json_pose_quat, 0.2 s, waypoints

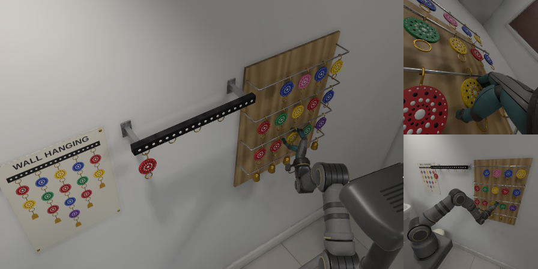R 594 -296 1035, 100 0 0, 0 -77 64, 40, tips 12 10 105, 17 63 105, 3 63 105. Base. Camera -203 653 2167, 60 -40 -69, -55 -84 1
{"arm": {"position": [0.594, -0.296, 1.035], "rotation": [0.241, 0.666, 0.242, 0.663], "gripper": 0.040, "thumb": [0.012, 0.010, 0.105], "index": [0.017, 0.063, 0.105], "middle": [0.003, 0.063, 0.105]}, "base": [0.000, 0.000, 0.000]}

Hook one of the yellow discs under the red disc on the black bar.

{"arm": {"position": [0.563, -0.296, 1.038], "rotation": [0.241, 0.665, 0.242, 0.664], "gripper": 0.037, "thumb": [0.013, 0.012, 0.105], "index": [0.017, 0.061, 0.105], "middle": [0.003, 0.064, 0.105]}}
